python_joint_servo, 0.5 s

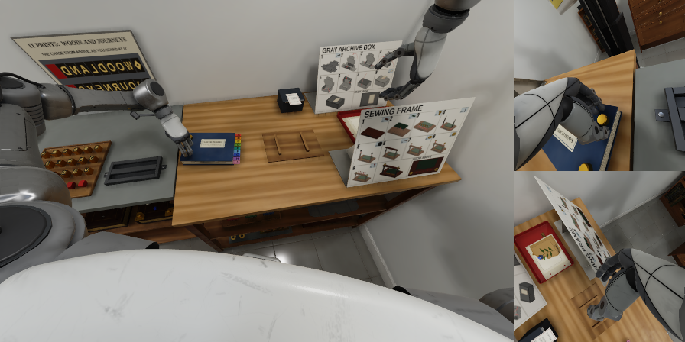R joints 110 70 -106 86 -69 78 -9, 666 -274 1236, 54 36 -76, -53 -55 -64, 60, tips 12 13 134, 25 88 135, 7 89 136, -11 89 131. L joints 64 70 -95 70 -44 77 50, 536 395 940, -1 1 -100, 58 81 0, 33, tips 15 -27 134, 25 -76 135, 7 -75 135, -11 -43 71. Torso joints 823. Base. Head 9 57. Camera 126 12 1507, 53 9 -84, 16 -99 0
right.servo_j([1.920, 1.213, -1.846, 1.501, -1.202, 1.360, -0.158])
right.gripper.move(0.060)
right.move_thumb(0.012, 0.013, 0.134)
right.move_index(0.025, 0.088, 0.135)
right.move_middle(0.007, 0.089, 0.136)
right.move_ring(-0.011, 0.089, 0.131)
left.servo_j([1.116, 1.221, -1.661, 1.222, -0.771, 1.343, 0.876])
left.gripper.move(0.033)
left.move_thumb(0.015, -0.027, 0.134)
left.move_index(0.025, -0.076, 0.135)
left.move_middle(0.007, -0.075, 0.135)
left.move_ring(-0.011, -0.043, 0.071)
torso.move(0.823)
base.move(0.000, 0.000, 0.000)
head.move(0.161, 1.000)

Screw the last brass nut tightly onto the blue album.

right.servo_j([1.918, 1.210, -1.846, 1.496, -1.202, 1.360, -0.160])
right.gripper.move(0.059)
right.move_middle(0.007, 0.088, 0.136)
right.move_ring(-0.011, 0.088, 0.131)
left.servo_j([0.979, 1.383, -1.594, 1.438, -0.613, 0.899, 1.296])
left.move_ring(-0.010, -0.043, 0.071)
